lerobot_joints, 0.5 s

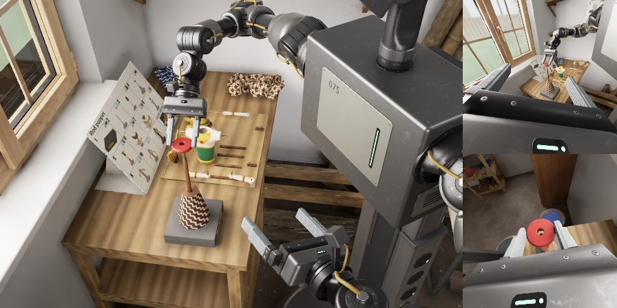R joints -31 72 32 132 -53 8 -114, 384 -360 1101, 45 63 -64, 82 -57 1, 56. L joints 35 52 -14 139 -45 20 -116, 379 128 1304, 7 -100 -7, -92 -4 -39, 110. Torso joints 871. Base. Camera 641 552 1941, -29 -66 -69, -90 44 -5
{"right_j1.pos": -31.4, "right_j2.pos": 71.6, "right_j3.pos": 31.6, "right_j4.pos": 132.1, "right_j5.pos": -53.3, "right_j6.pos": 7.7, "right_j7.pos": -113.8, "right_grip.pos": 51, "left_j1.pos": 34.5, "left_j2.pos": 52.2, "left_j3.pos": -13.7, "left_j4.pos": 139.4, "left_j5.pos": -44.8, "left_j6.pos": 19.8, "left_j7.pos": -116.0, "left_grip.pos": 100, "t1.pos": 871.3, "forward.pos": 0.0, "left.pos": 0.0, "turn_left.pos": 0.0}

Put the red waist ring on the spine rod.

{"right_j1.pos": -32.3, "right_j2.pos": 72.1, "right_j3.pos": 28.8, "right_j4.pos": 130.6, "right_j5.pos": -50.8, "right_j6.pos": 7.2, "right_j7.pos": -115.8, "right_grip.pos": 42, "left_j1.pos": 34.6, "left_j2.pos": 52.2, "left_j3.pos": -13.7, "left_j4.pos": 139.4, "left_j5.pos": -44.8, "left_j6.pos": 19.8, "left_j7.pos": -115.9, "left_grip.pos": 100, "t1.pos": 870.9, "forward.pos": -0.1, "left.pos": 0.0, "turn_left.pos": 0.0}
